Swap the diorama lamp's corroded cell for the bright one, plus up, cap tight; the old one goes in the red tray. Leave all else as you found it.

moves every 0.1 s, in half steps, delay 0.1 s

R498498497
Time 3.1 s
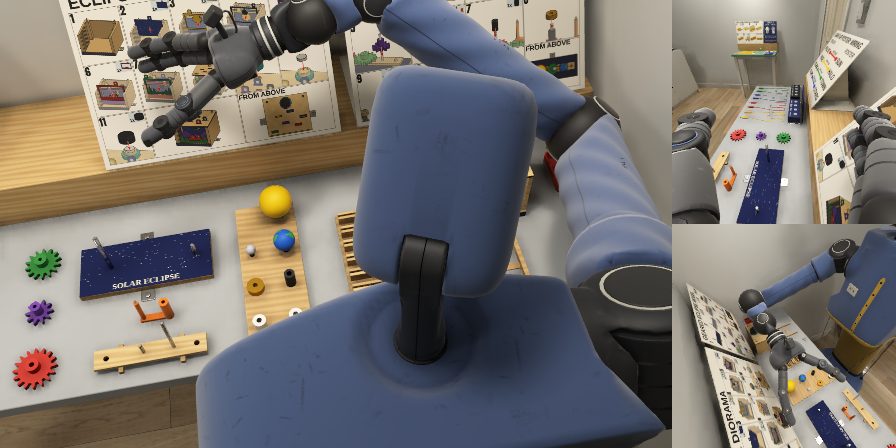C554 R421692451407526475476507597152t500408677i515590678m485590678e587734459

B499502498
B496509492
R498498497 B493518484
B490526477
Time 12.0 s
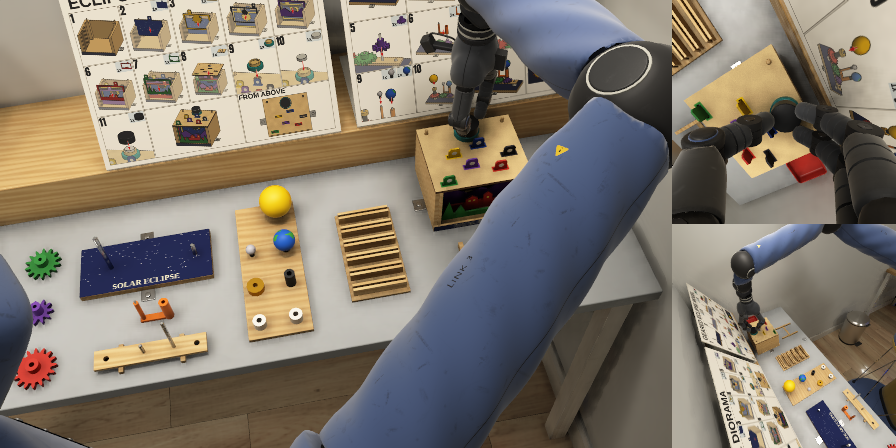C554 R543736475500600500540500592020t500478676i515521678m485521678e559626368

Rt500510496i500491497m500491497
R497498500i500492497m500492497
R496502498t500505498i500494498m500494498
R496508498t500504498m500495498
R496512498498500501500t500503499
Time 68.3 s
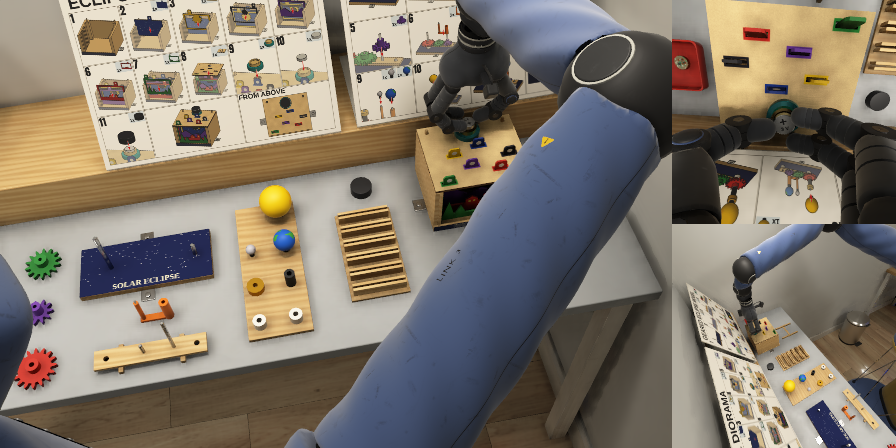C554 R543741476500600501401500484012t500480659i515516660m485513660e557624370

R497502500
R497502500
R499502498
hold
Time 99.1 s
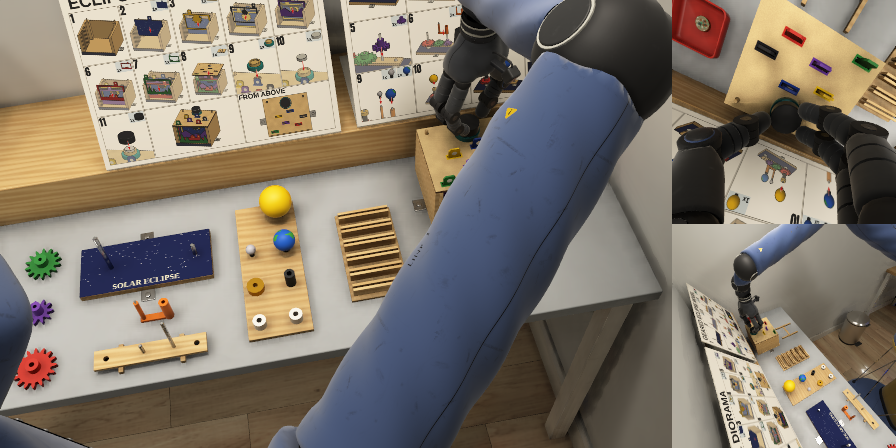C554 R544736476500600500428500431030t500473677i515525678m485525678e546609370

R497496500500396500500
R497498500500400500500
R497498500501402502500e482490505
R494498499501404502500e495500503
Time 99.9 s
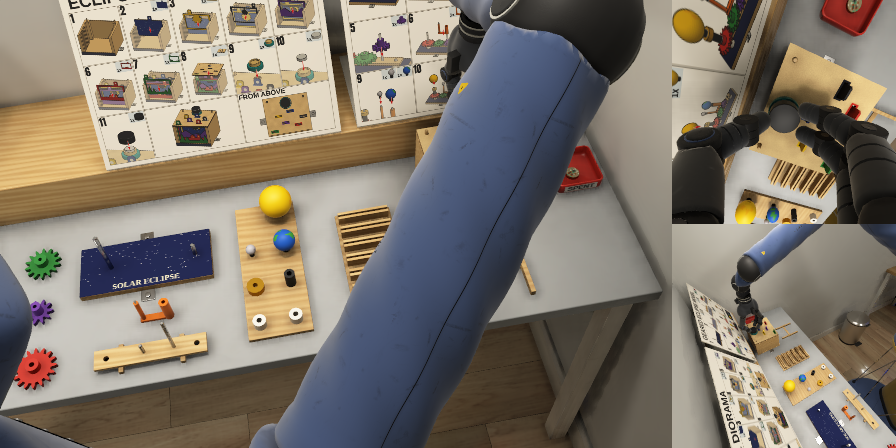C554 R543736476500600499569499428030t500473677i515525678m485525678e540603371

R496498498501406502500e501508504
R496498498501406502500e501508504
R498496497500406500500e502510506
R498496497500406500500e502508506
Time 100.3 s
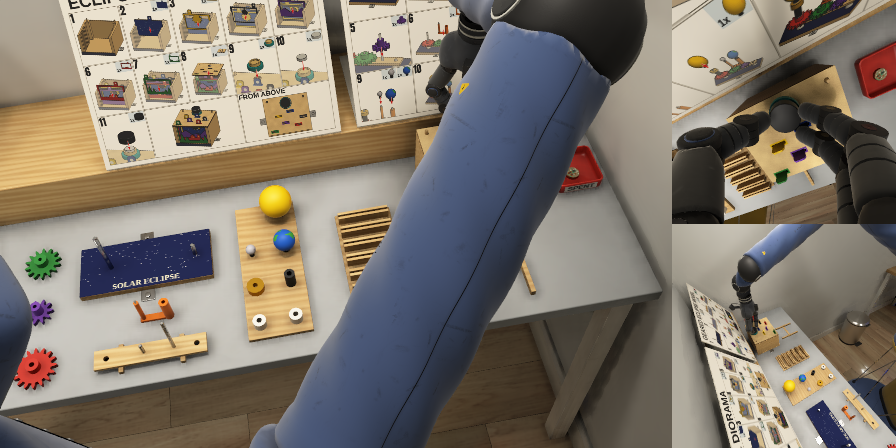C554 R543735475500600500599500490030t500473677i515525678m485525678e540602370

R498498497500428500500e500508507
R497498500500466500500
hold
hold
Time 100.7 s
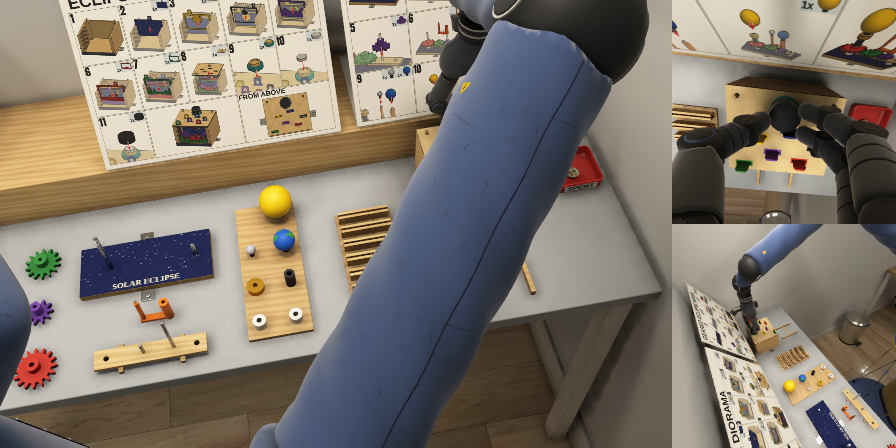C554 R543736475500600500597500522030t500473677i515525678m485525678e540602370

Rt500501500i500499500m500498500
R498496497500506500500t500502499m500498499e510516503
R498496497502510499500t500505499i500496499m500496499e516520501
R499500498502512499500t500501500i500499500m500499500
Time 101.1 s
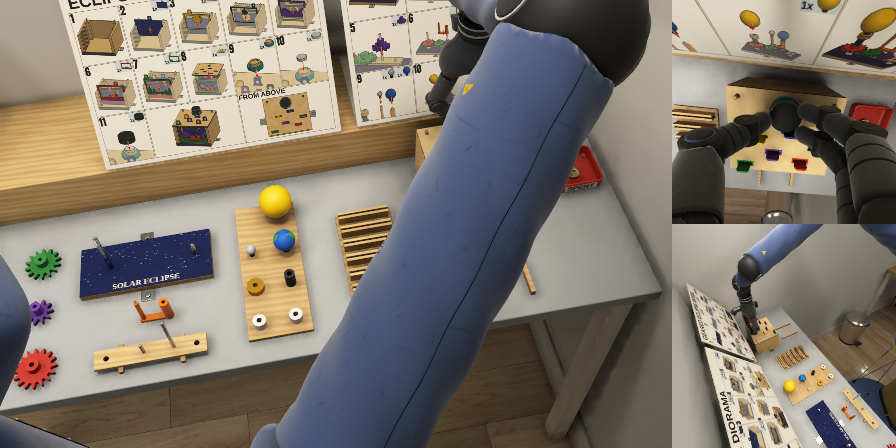C554 R543736475500600500598500518024t500476676i515523678m485523678e542604369

R497504500500514500500t500504499i500497499m500497499
R497506500500522500500
R498506501500536500500t500504499i500497499m500497499
R498506501500566500500
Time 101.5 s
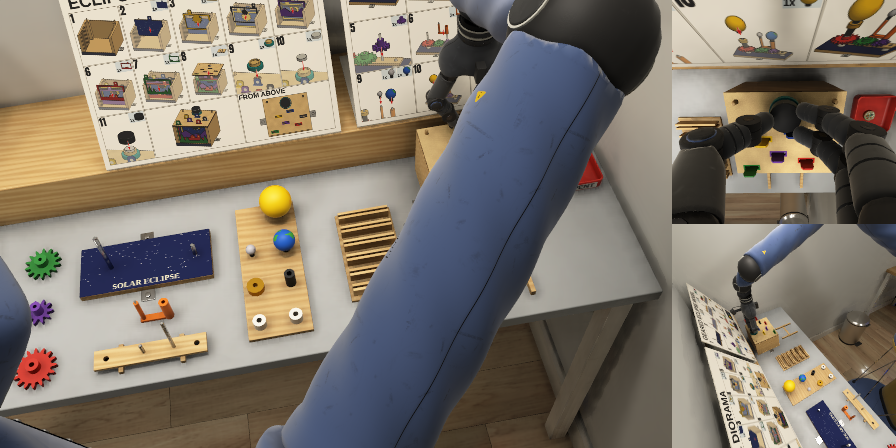C554 R543736475500600500600500501023t500477676i515523677m485522677e544606369

R498504501500594500500
R498504501499608498500
R498506501499610498500
R500504503499608498500
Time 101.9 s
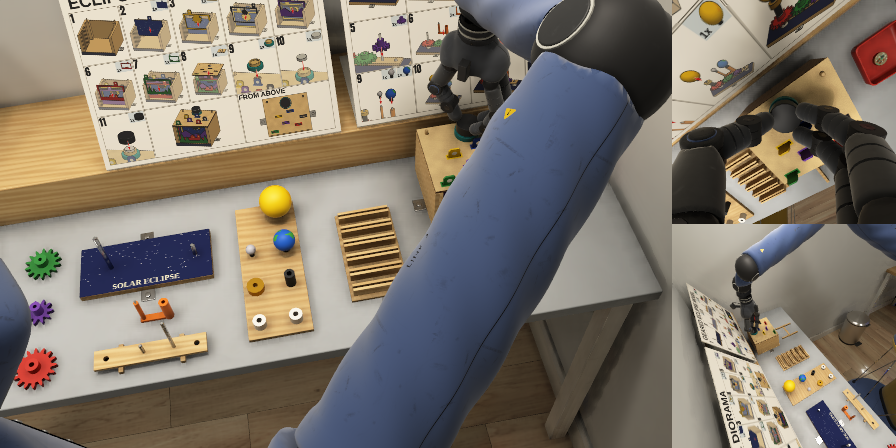C554 R542736475500600500575500434022t500477676i515523677m485522677e551614369

R501504502500608500500
R500506500500608500500
R502504499499606498500e517542507
R502506499499604498500
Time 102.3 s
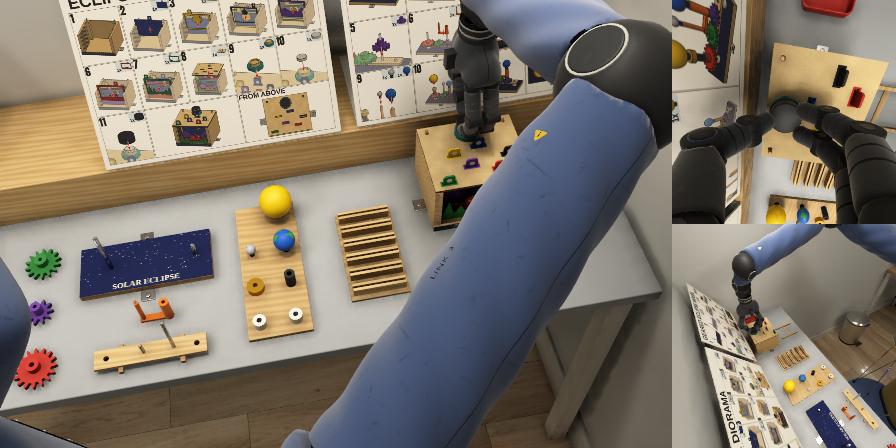C554 R543736476500600500506500400022t500477676i515523677m485522677e556622369

R502506499499604498500
R500506497500604500500
R500504497500604500500e513538505
R502506496500604500500
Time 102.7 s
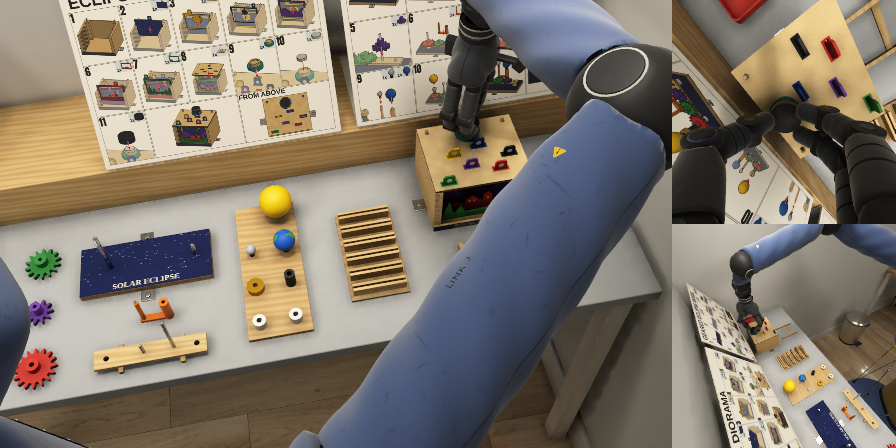C554 R543736476500600501429500430022t500478676i515523677m485522677e560629369

R499504496499604498500
R499504496499604498500
R499506496500602500500e507532507
R499506496500600500500
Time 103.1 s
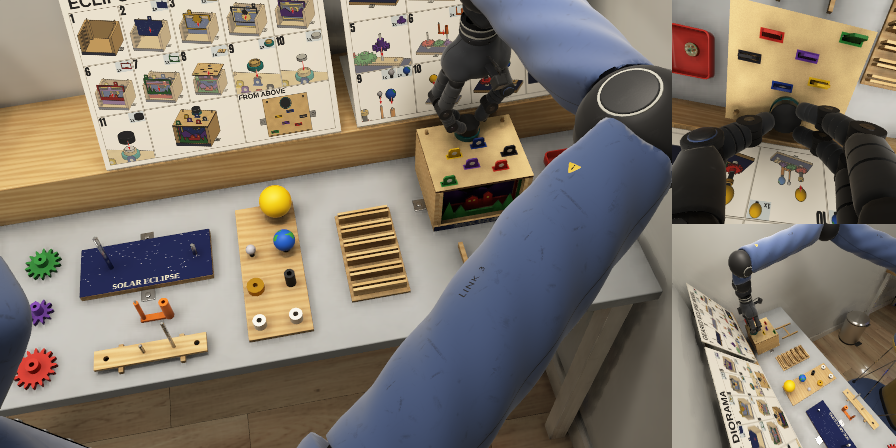C554 R544736475500600501400500498022t500478676i515523677m485522677e563635369

R498504494498600501500
R497506495498598501500
R498506497499596498500e501528509
R497504495499596498500e499514506
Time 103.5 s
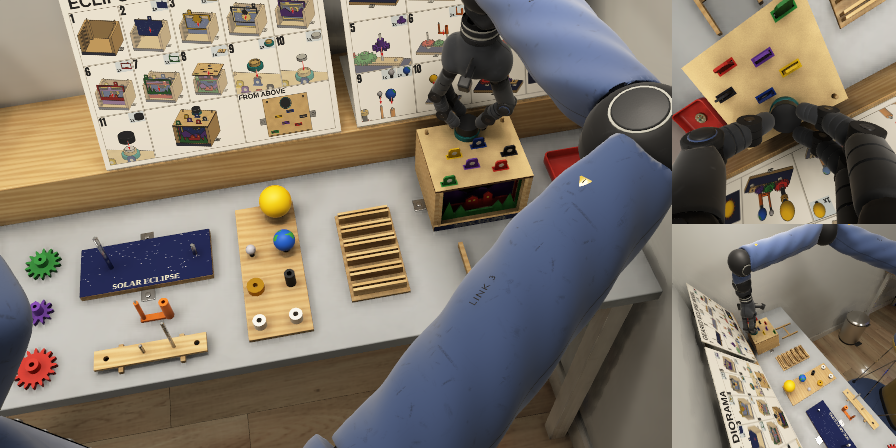C554 R544736475500600500418500557022t500478676i515523677m485522677e565640369

R495504496500596500500e499510506
R496504498500596500500e500510503
R496504498500596500500e497510507
R496504498500598500500e496508508
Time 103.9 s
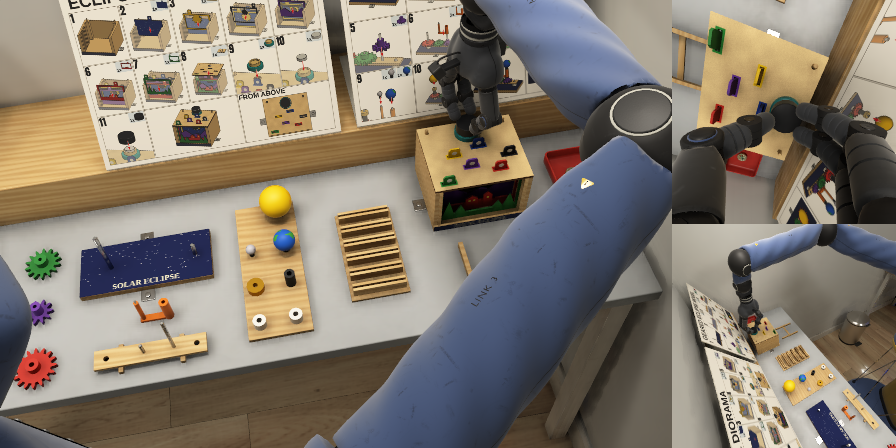C554 R543736475500600500475500597022t500478676i515523677m485522677e565640369

R496506498500598500500e496508508
R494504499500600500500e497512507
R494504499500600500500e497510507
R496506501500600500500e498508504
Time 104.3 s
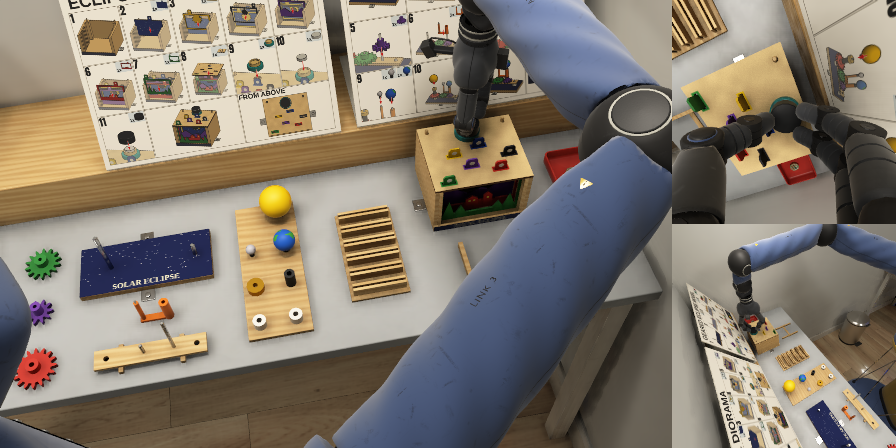C554 R543736475500600500546500589022t500478676i515523677m485522677e565640369

R496504501500592500500e496506505
R497504500500558500500
R497504500500522500500
hold
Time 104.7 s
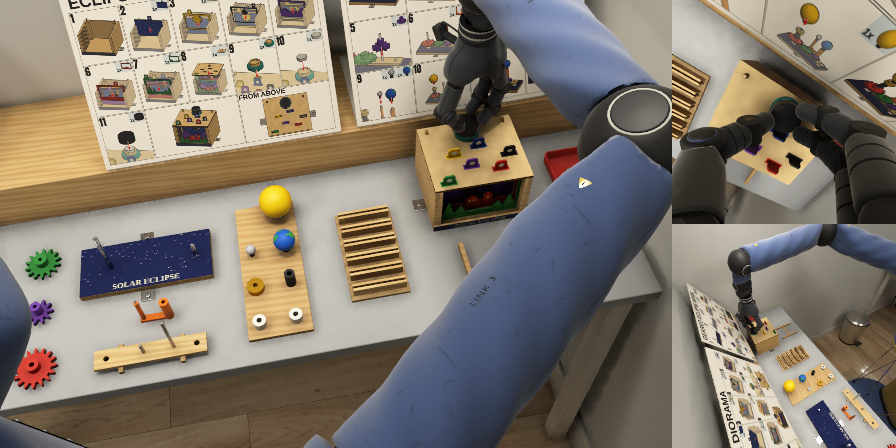C554 R543736475500600500579500561022t500478676i515522677m485522677e565640369

hold
R497498500i500498500e493494505
R497494500499494498500t500501500i500499500m500499500e486478505
R496494498499456498500t500498501i500502501m500502501e471440503
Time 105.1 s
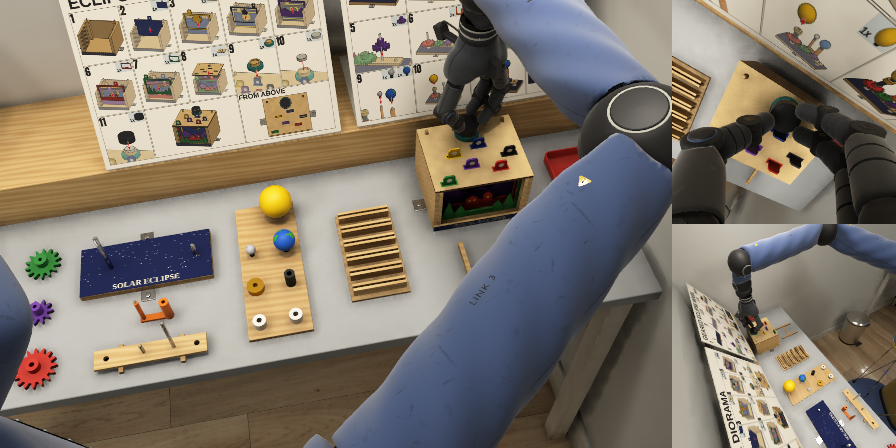C554 R543736475500600500578500562021t500478676i515522677m485521677e563637369

R496496498500414500500t500495501i500503501m500504501e457408501
R499494496500396500500i500503501m500505501e458418500
R500494497500400500500t500496500i500502500
R500498497500434500500t500499500
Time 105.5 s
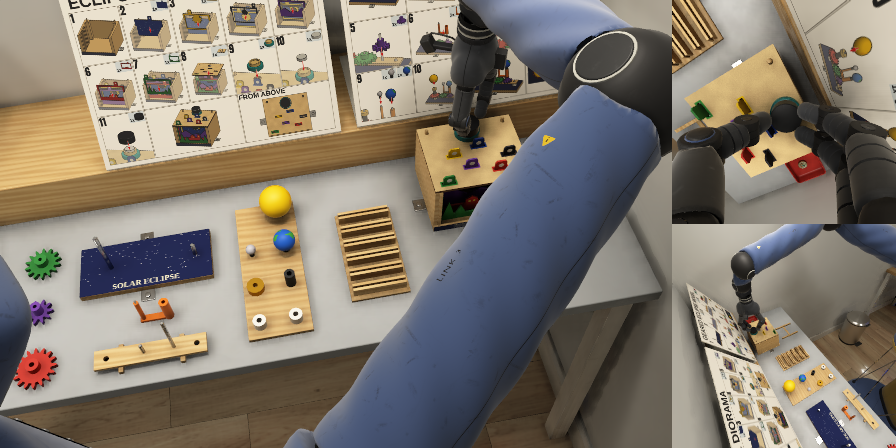C554 R543736475501600499521501598029t500473677i515525678m485525678e556621369

hold
hold
hold
hold
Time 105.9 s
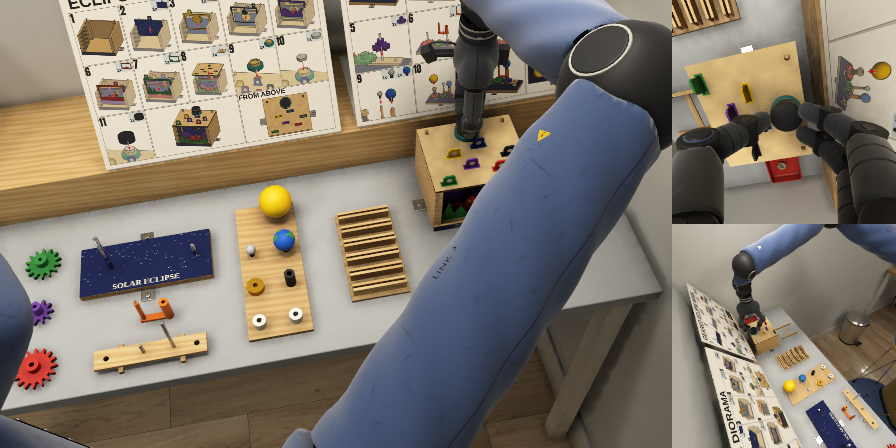C554 R543736475501600499511500599030t500473676i515526678m485526678e556620369

hold
R497498500
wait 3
R497496500t500505500i500495500m500495500
hold
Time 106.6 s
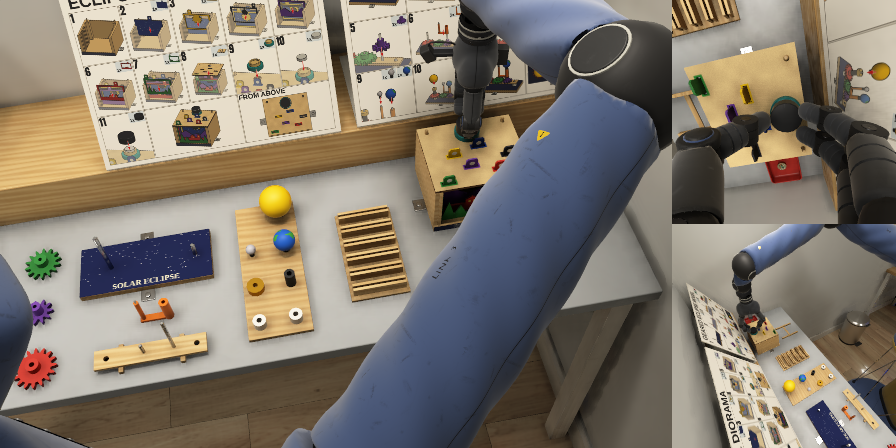C554 R543736475501600499511500599028t500474677i515525678m485525678e556620369

Rt500505500i500495500m500495500
Rt500502499i500498499m500498499
Rt500506498i500495498m500495498
Rt500510496i500492497m500492497
R496500498501498502500
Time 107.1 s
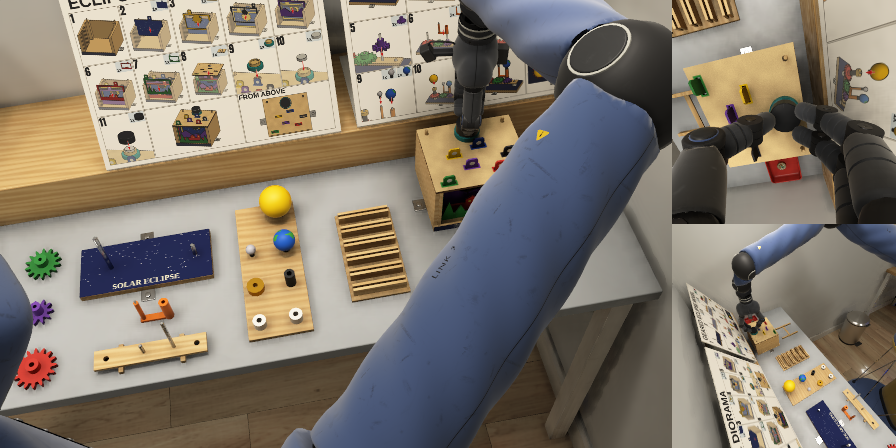C554 R543736475501600499511500599018t500481675i515521678m485521678e555620369

R496504498t500507498i500491498m500492498
R498508497t500506498i500492498
R496512498
R496516498t500504499i500493498m500494498e501512504
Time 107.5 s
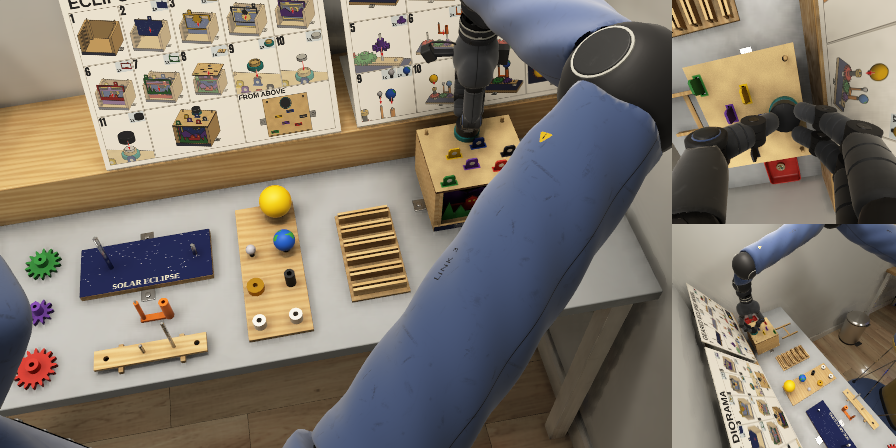C554 R543736475500600500510500599015t500483674i515520678m485520678e556621369

R496520498i500494498e502514503
R498524497500500500500t500503499m500495498e505518504
R498528497t500502500e507520503
R496530498500510500500t500503499e508524504
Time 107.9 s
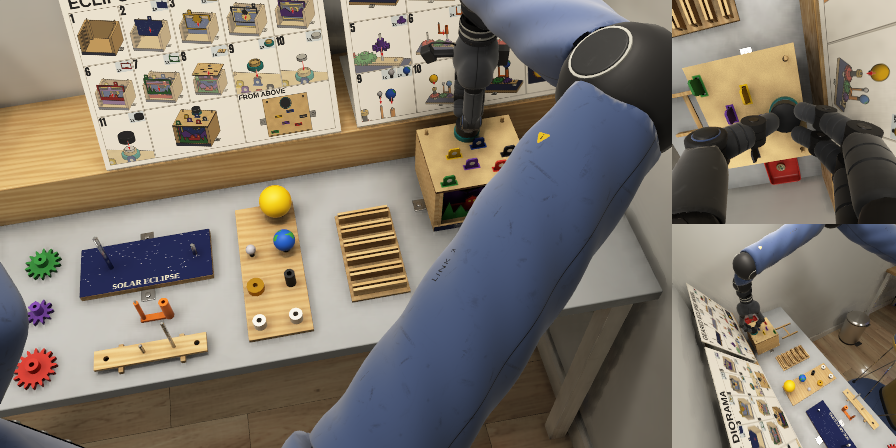C554 R543736475500600500510500599015t500483674i515521678m485520677e556621369

R496530498500528500500t500506499i500492498m500492498e511530505
R496530498500544500500t500508498i500490497m500491497e515534504
R495530496500550500500t500509498i500489497m500490497e515536504
R495530496500550500500e515536504
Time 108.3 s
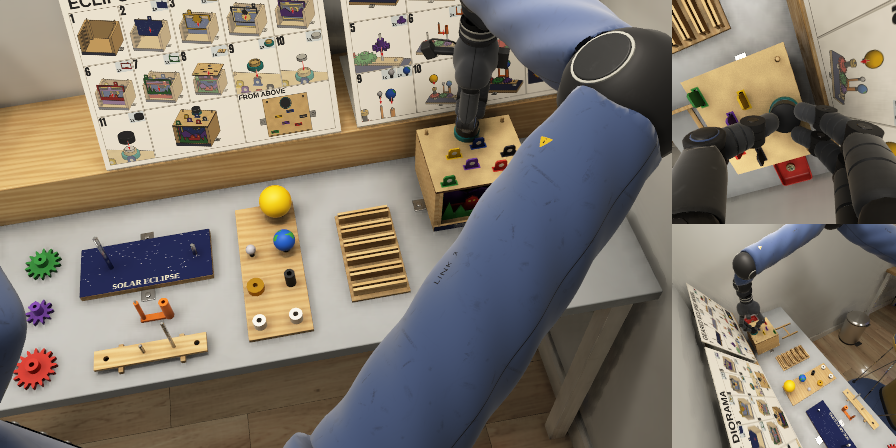C554 R543736475500600500537500593015t500483673i515520677m485520677e557623369

R495530496500550500500e515536504
R496530498500542500500
R496530498500524500500
hold
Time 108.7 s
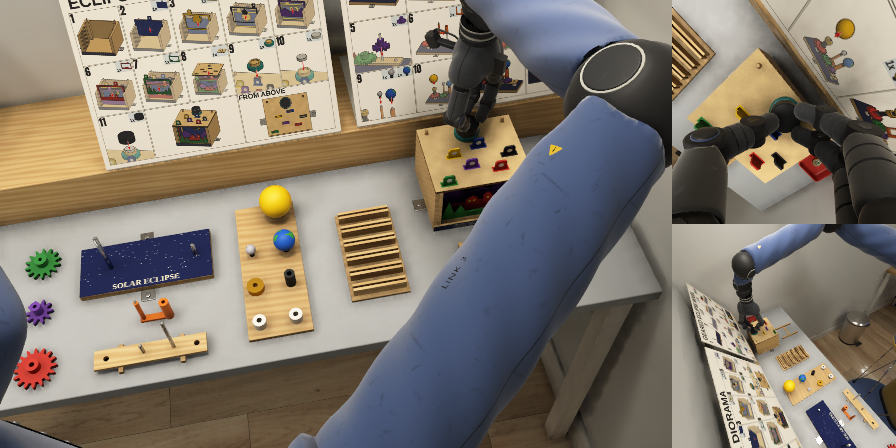C554 R543736475499600500560500580015t500483674i515520677m485519677e559626369

hold
R495508496500502497500i500490497
R493484497t500494505i500505503m500506503
R485450493t500458510i500538507m500538507
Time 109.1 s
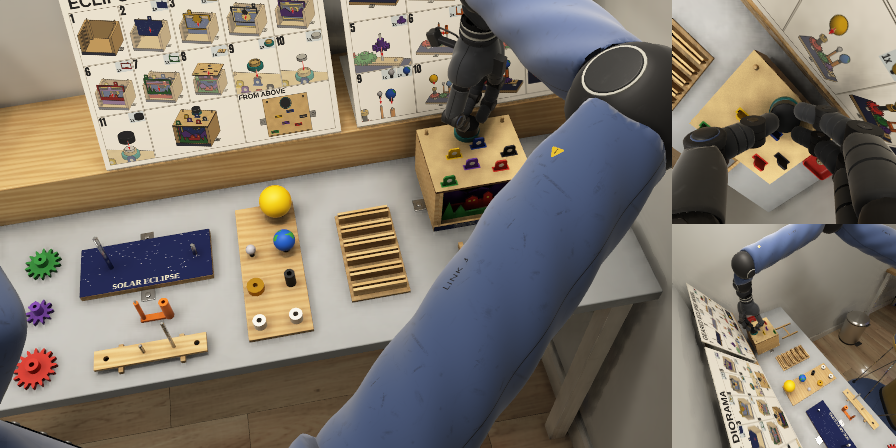C554 R543736475500600500561500579015t500483675i515521678m485520678e559626369

R477420484502500496500t500436506i500557505m500557505e490452485
R469422477509492491500t500438496i500554498m500558497
R466444475518484487500i500536493m500537493
R467464477524480486500t500485495
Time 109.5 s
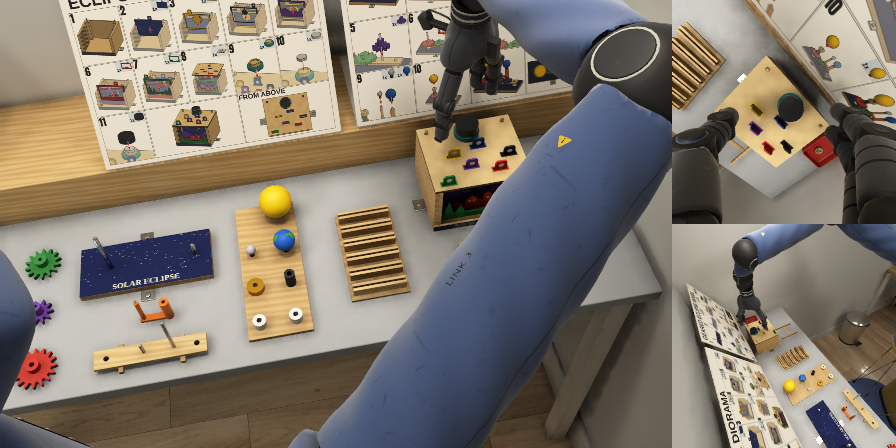C554 R538723472504600505558494581139t500417680i515578683m485579682e561615361

R468470479526478484500t500494498
R468472479526478484500
R464472476526478484500e527478452
R466472475526478484500e526478453
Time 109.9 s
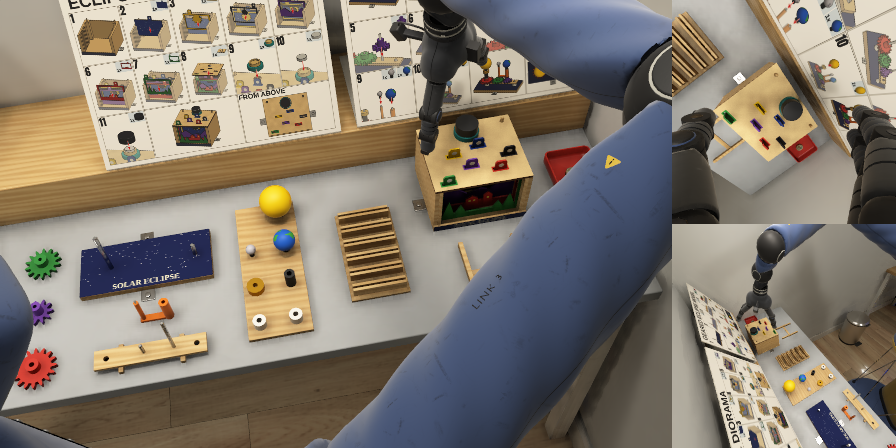C554 R531716467515595528540469586152t500407676i515590679m485590678e567609350

R466474475526478484500t500501500e525484456
R466476475526478484500t500501500e525490456
R466476475526476484500e525494458
R466474475526476484500e527496459
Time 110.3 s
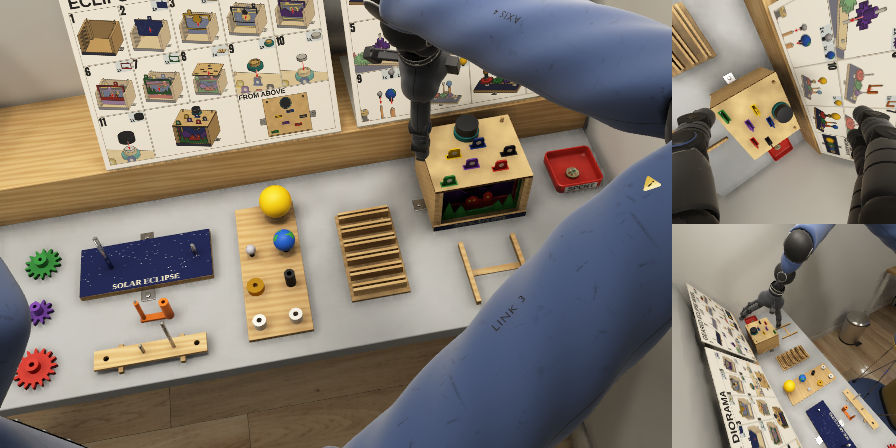C554 R525711463520585548520448583152t500408676i515590679m485590678e571605340

R466476475526478484500e525500463
R467478477524478486500e525504463
R471478479522480487500e525506466
R481486487516486491500e518508477
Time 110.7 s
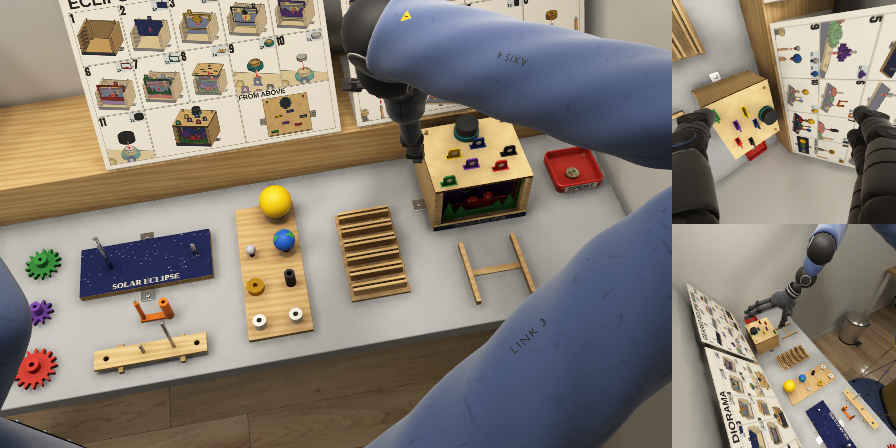C554 R518706458519573566501433574152t500408676i515590679m485590678e575604333

R491494494e514508488
hold
hold
hold
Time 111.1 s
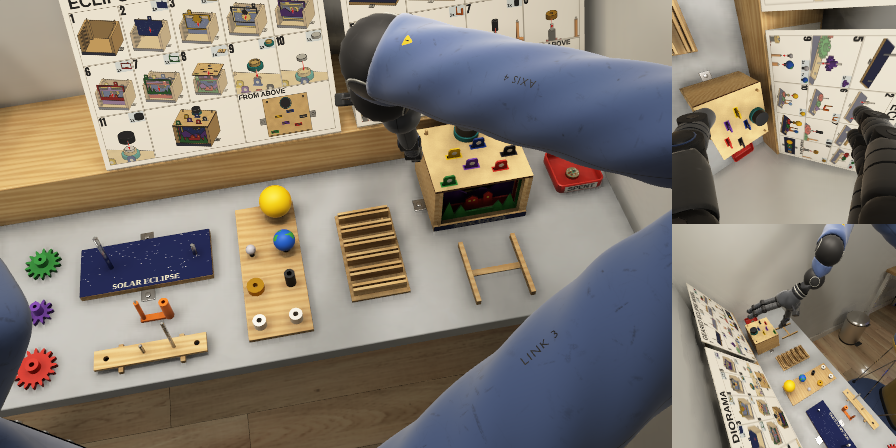C554 R517705458519571568498431572152t500408676i515590679m485590678e576604332

hold
hold
hold
hold
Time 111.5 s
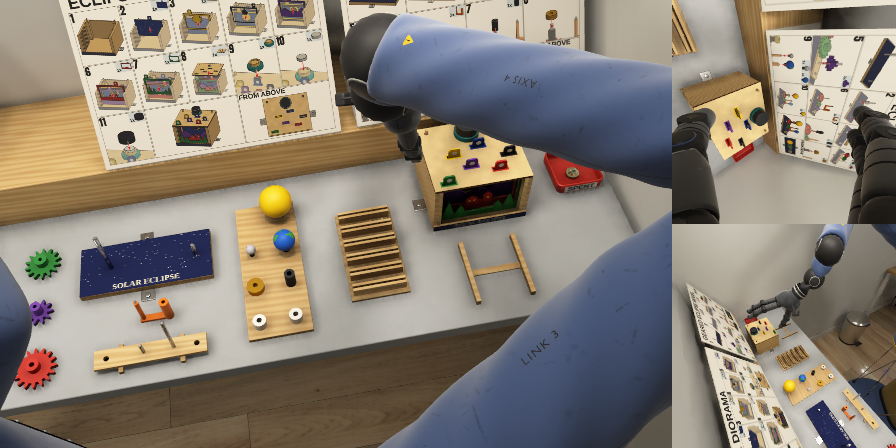C554 R517705458519571568498431572152t500408676i515590679m485590678e576604332

hold
hold
hold
hold
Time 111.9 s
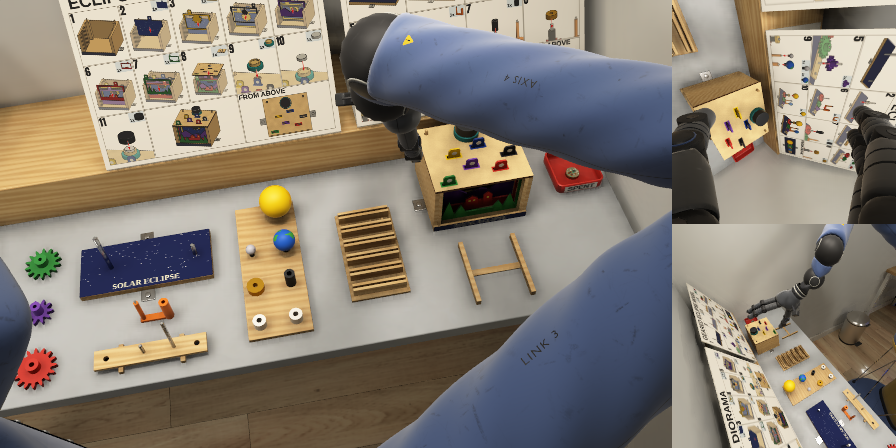C554 R517705458519571568498431572152t500408676i515590679m485590678e576604332

done
